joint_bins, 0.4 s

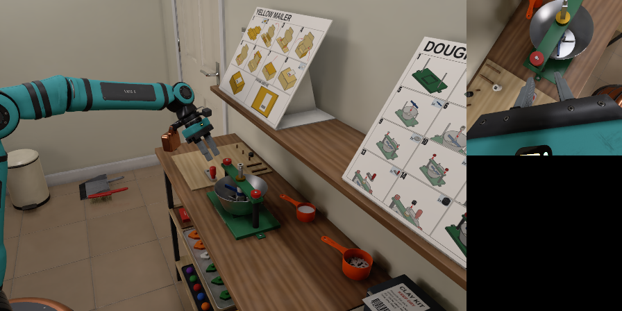R joints -26 12 92 -35 68 -102, 789 224 150, 39 -40 -83, -66 -75 5, 40. Base. Camera 557 -899 722, 23 86 -45, 96 -27 -2

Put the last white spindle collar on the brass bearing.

115 157 103 116 140 159 92 128 128 128
